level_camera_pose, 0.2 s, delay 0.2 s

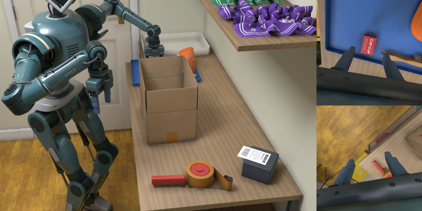R -212 699 1142, 1 100 0, 37 0 93, 70. L -37 932 1949, -1 100 0, 99 1 17, 64. Base. Camera 1828, -1 53 85, 100 1 0
R447675535501600500537500593070 L491733737499600500599501517064 B500500500

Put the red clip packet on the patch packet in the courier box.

L491738736499600501599501516061
